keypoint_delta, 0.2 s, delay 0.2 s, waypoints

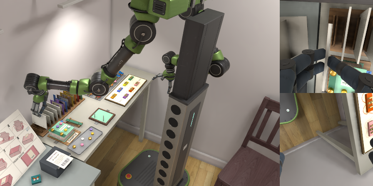R 240 1050 1547, -31 91 26, -72 -41 57, 126, tips 0 -75 146, 12 74 147, -12 74 147. L -498 1027 1138, -16 97 -18, 42 23 88, 0, tips 0 9 145, 12 -8 146, -12 -8 146. Base. Camera 1179, 5 59 81, 100 -8 0

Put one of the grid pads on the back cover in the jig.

R501499501500500498499502499i500500500m500500500 L566500517481490460479478456t500493497i500506497m500505498 B500500500
